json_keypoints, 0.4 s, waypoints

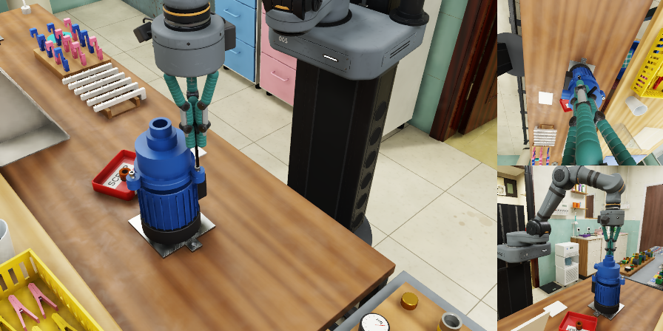R 593 136 225, 1 1 -100, 67 74 1, 4. Base. Camera 1048 639 732, -58 -50 -64, -66 75 1
{"arm": {"points": [592.3, 134.6, 345.0, 585.0, 126.8, 224.9, 600.9, 144.6, 225.1]}, "base": [0.0, 0.0, 0.000]}

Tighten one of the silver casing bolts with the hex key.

{"arm": {"points": [591.3, 135.3, 340.9, 581.9, 136.0, 220.9, 601.8, 137.6, 221.0]}, "base": [0.0, -0.1, 0.000]}
